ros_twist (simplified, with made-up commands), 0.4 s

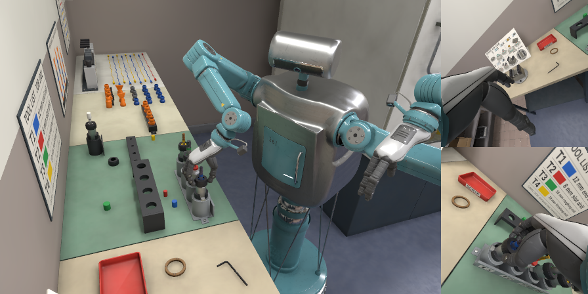R 499 -29 987, 0 0 -100, 87 -49 0, 39, tips 16 19 124, 24 73 126, 6 73 126. L 339 412 1180, 0 0 -100, -100 0 0, 96, tips 15 12 123, 21 -106 124, 4 -106 125. Base. Camera 980 618 1604, -56 -65 -52, -77 63 4

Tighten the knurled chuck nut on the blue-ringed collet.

right_twist: {linear: {x: -0.002, y: -0.001, z: -0.003}, angular: {x: 0.00, y: 0.01, z: 1.98}}
right_gripper: {position: 0.047}
right_thumb: {thumb_x: 0.000, thumb_y: -0.010, thumb_z: 0.000}
right_index: {index_x: 0.000, index_y: 0.010, index_z: 0.000}
right_middle: {middle_x: 0.002, middle_y: 0.012, middle_z: 0.001}
left_twist: {linear: {x: 0.000, y: 0.000, z: 0.000}, angular: {x: 0.00, y: 0.00, z: 0.00}}
left_gripper: {position: 0.096}
left_thumb: {thumb_x: 0.000, thumb_y: 0.000, thumb_z: 0.000}
left_index: {index_x: 0.000, index_y: 0.000, index_z: 0.000}
left_middle: {middle_x: 0.000, middle_y: 0.000, middle_z: 0.000}
cmd_vel: {linear: {x: 0.000, y: 0.000}, angular: {z: 0.000}}
